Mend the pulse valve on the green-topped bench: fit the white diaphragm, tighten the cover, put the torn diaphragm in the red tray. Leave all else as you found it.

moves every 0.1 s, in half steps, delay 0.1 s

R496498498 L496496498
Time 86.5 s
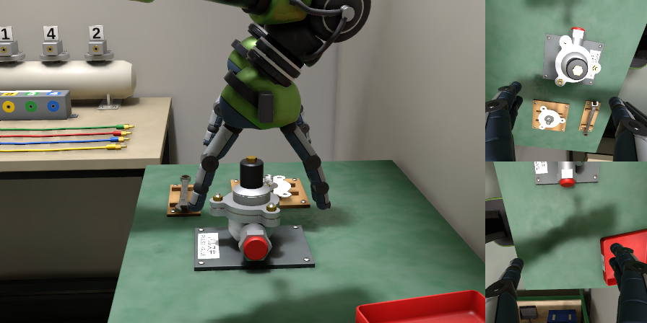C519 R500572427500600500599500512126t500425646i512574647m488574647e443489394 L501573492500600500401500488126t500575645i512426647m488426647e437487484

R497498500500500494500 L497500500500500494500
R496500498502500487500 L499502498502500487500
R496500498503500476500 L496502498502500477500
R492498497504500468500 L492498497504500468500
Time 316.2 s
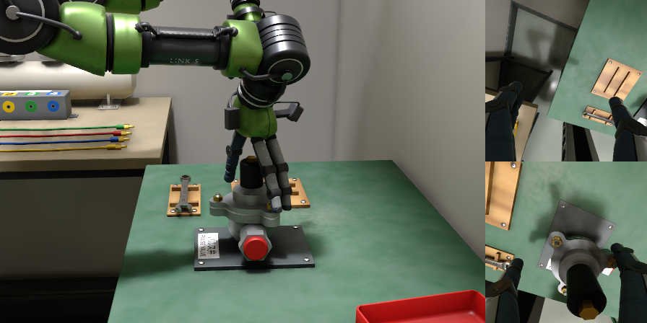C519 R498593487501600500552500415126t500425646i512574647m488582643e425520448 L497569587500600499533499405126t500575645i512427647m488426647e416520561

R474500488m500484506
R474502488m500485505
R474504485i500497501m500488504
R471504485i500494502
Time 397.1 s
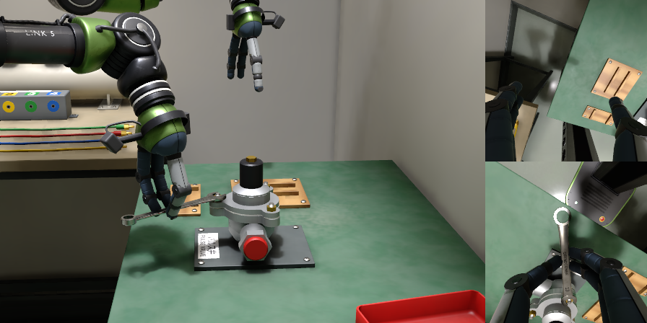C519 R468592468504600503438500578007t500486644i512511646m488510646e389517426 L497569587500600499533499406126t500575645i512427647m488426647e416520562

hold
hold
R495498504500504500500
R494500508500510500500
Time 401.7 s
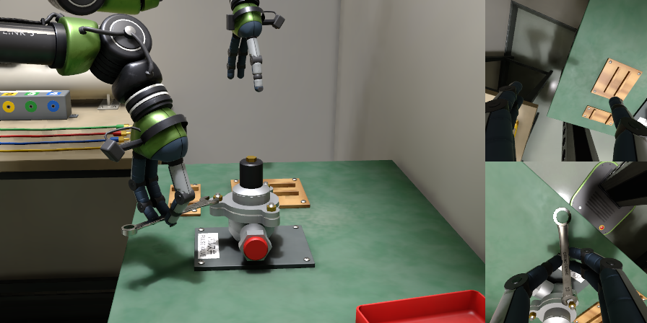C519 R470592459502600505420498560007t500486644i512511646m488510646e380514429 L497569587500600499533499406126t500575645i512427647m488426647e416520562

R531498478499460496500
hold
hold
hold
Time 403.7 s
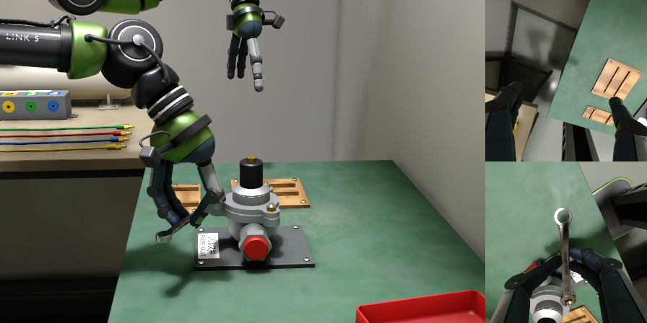C519 R476592459502600505408500539007t500486644i512511646m488510646e381515432 L497569587500600499533499406126t500575645i512427647m488426647e416520562

R502498509
R501498510
R499498508
hold
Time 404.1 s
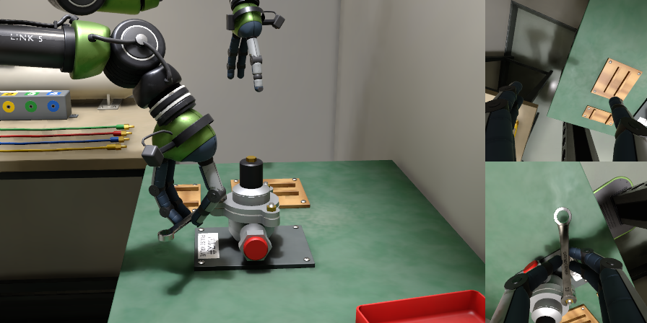C519 R476592460502600505408500539007t500486644i512511646m488510646e382516432 L497569587500600499533499406126t500575645i512427647m488426647e416520562

hold
hold
R496498501502504499500
R493498504502508499500
R488500505500512500500
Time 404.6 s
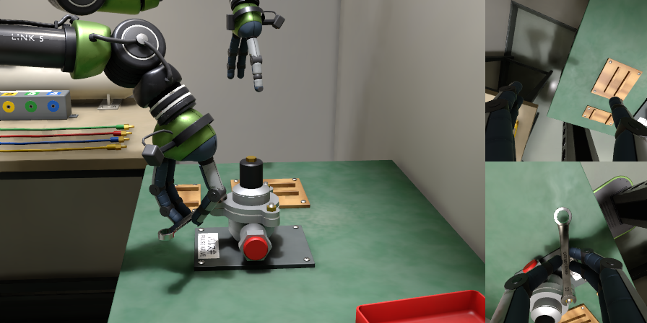C519 R476592461502600505408500540007t500486644i512511646m488510646e382516431 L497569587500600499533499406126t500575645i512427647m488426647e416520562

R487500506500514500500
R482500510500522500500
R476498515500532500500
R473498518500538500500
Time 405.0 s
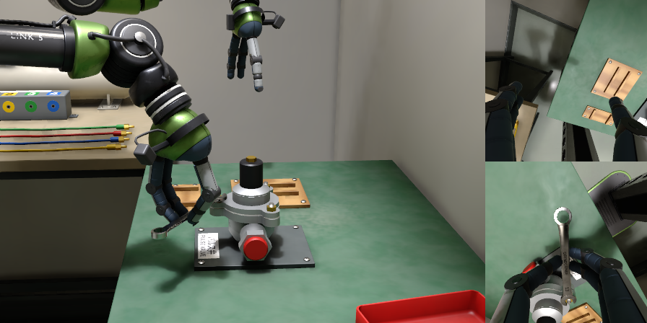C519 R474593462503600505413500549007t500486644i512511646m488510646e383516429 L497569587500600499533499406126t500575645i512427647m488426647e416520562

R473498521500540500500
R474500522500540500500
R476500524500540500500
R478500527500540500500
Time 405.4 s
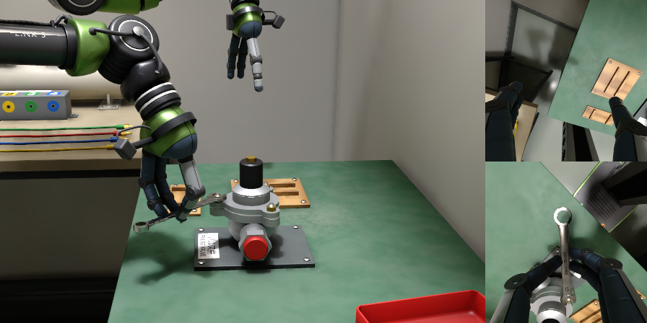C519 R470592465504600504427500568007t500486644i512511646m488510646e387516426 L497568587500600499533499406126t500575645i512427647m488426647e416520562

R480498528500538500500
R481498530500538500500
R482498529500538500500
R485500532500540500500
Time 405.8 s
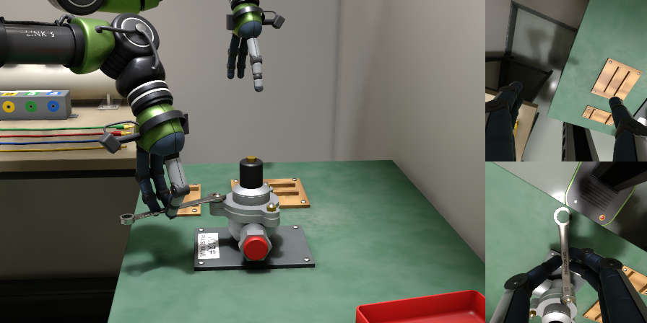C519 R467592469505600503444500583007t500486644i512511646m488510646e392517426 L497568587500600499533500405126t500575645i512427647m488426647e416520562

R486500533501540502500
R488500535501540502500
R489498536501540502500
R492498536500538500500
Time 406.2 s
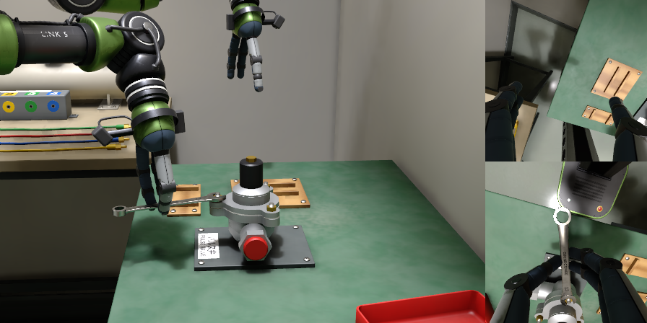C519 R464593474505600502465500594007t500486644i512511646m488510646e397519429 L497568587500600499533500405126t500575645i512427647m488426647e416520562

R495498536500538500500
R496498532500532500500
R497498527501526502500
R499498520
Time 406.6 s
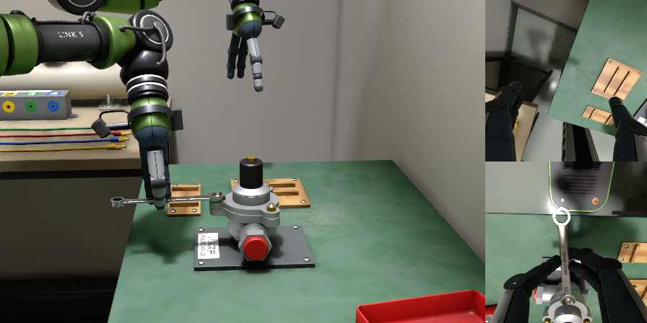C519 R463592479506600500486501599007t500485645i512510646m488509646e402520433 L497568587500600499533500405126t500575645i512427647m488426647e416520562

hold
R499500508500502500500
hold
hold
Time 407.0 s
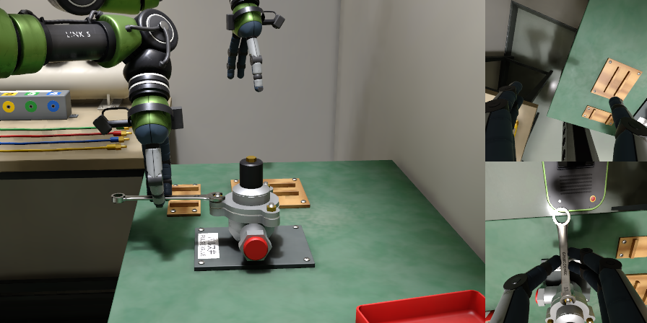C519 R463592480505600500491500600007t500485645i512510646m488509646e403520434 L497568587500600499533500405126t500575645i512427647m488426647e416520562

hold
R500500500501494502500
R500500494501490502500
R499498490502488499500
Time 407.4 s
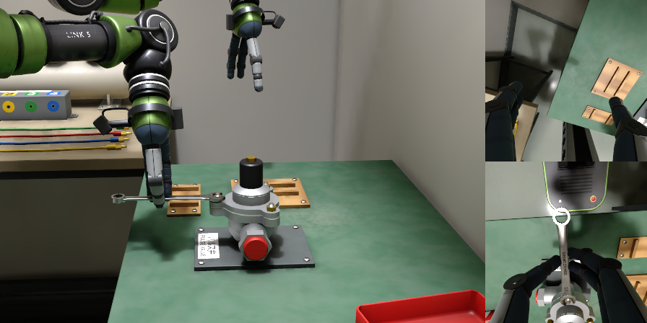C519 R463592480505600500489500599007t500485645i512510646m488509646e402520434 L497568587500600499533499406126t500575645i512427647m488426647e416520562

R501498489502490499500
R499498490
R499498493500496500500
R496498495
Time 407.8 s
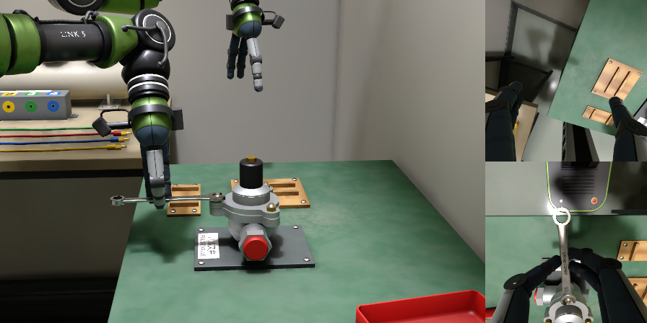C519 R463592478505600501484500599007t500486645i512510646m488509646e401520433 L497569587500600499533499406126t500575645i512427647m488426647e416520562

R493498495
R488496495
R482496492
R475496490
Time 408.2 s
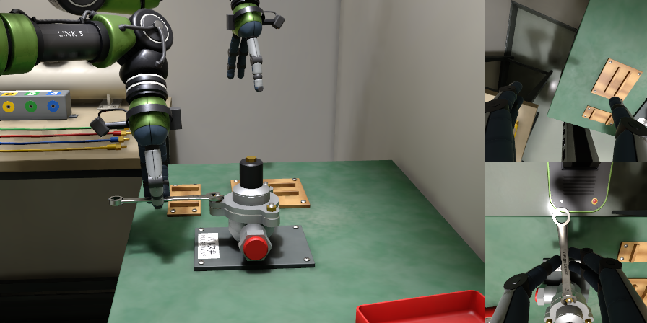C519 R462592478505600501484500599007t500486645i512510646m488509646e400520431 L497569587500600499533499406126t500575645i512427647m488426647e416520562

R473498484500496500500
R484498469500476500500
R501500452500454500500
R514500440500438500500
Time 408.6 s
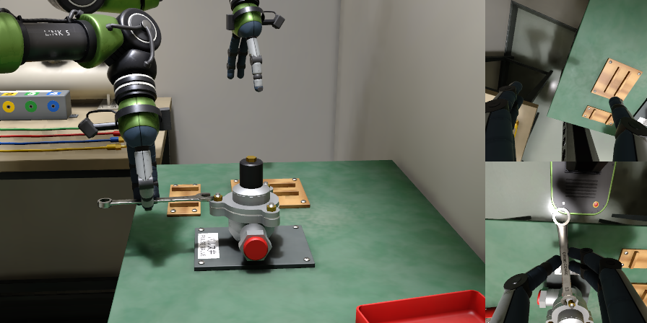C519 R460592473505600502473500596007t500486645i512510646m488509646e395518427 L497569587500600499533499406126t500575645i512427647m488426647e416520562

R523500438502432499500
R531500441500430497500
R536500444500430497500
R543500449499428498500
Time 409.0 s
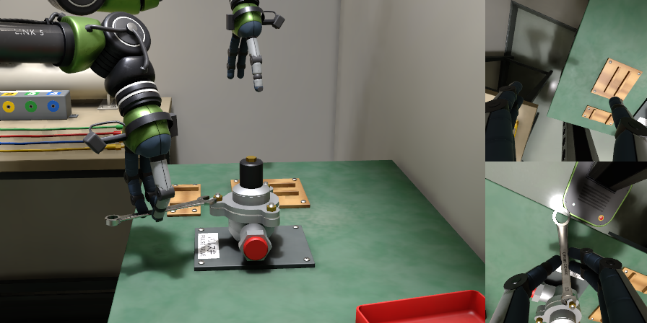C519 R465592463503600504437499578007t500486645i512510646m488509646e385515424 L497568587500600499533499406126t500575645i512427647m488426647e416520562

R548500455500428500500
R552500460502428499500
R555498466500434497500
R541498475500454494500
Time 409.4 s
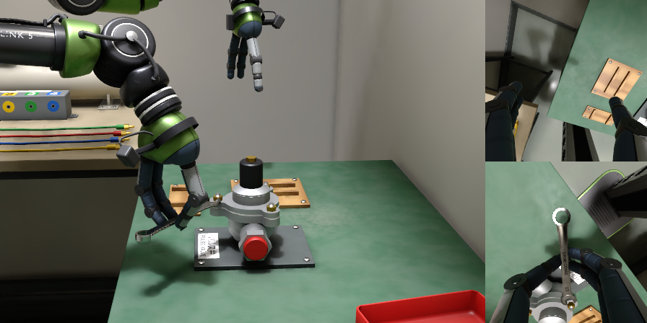C519 R473592457501600506411498545007t500486645i512510646m488509646e379515433 L497569587500600499533499406126t500575645i512427647m488426647e416520562

R522498486499476496500
hold
R499498498
hold
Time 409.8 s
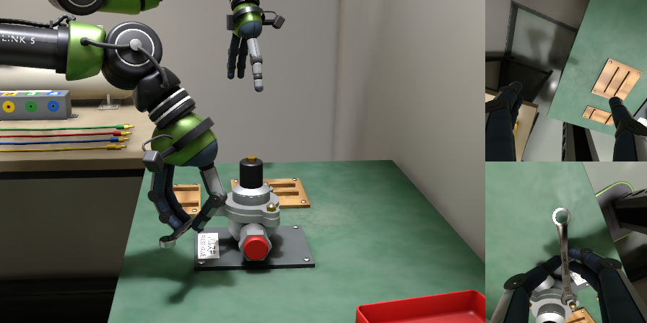C519 R477592455502600505407500536007t500486645i512510646m488509646e379515435 L497569587500600499533499405126t500575645i512427647m488426647e416520562

hold
R498500501502498499500
R498500504502496499500
R498500507502494499500
R497500508
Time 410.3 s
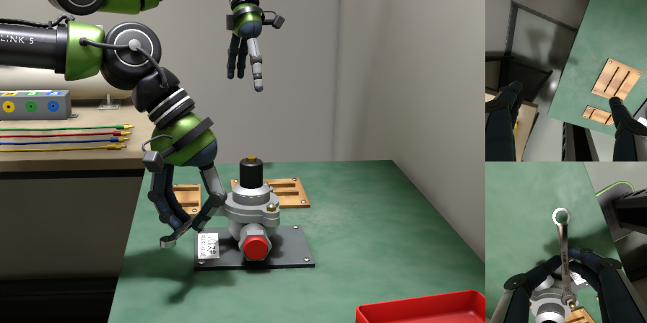C519 R477592455502600506406500534007t500486645i512510646m488509646e378515435 L497569587500600499533499406126t500575645i512427647m488426647e416520562

R499500508
R498500507
R500498506
R500498506
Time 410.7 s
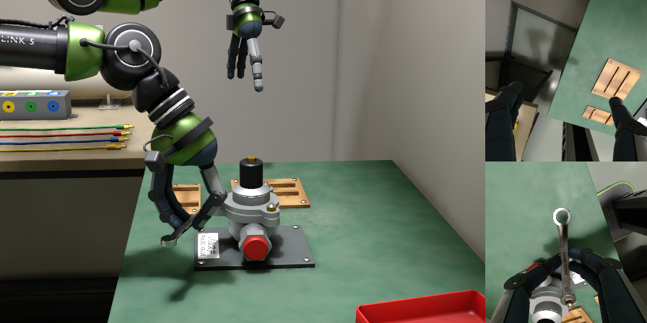C519 R477593457502600506406500533007t500486645i512510646m488509646e379515434 L497569587500600499533499406126t500575645i512427647m488426647e416520562

R500498506
R501498507
R500498506
R501498507
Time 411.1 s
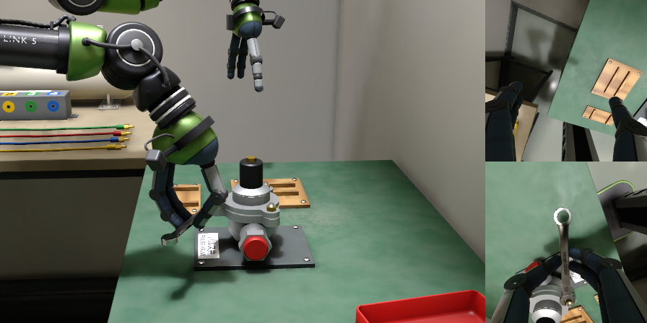C519 R477592458502600506406500533007t500486644i512511646m488509646e380515434 L497569587500600499533499406126t500575645i512427647m488426647e416520562

R499500508
R501500510
R501500510
R501498510
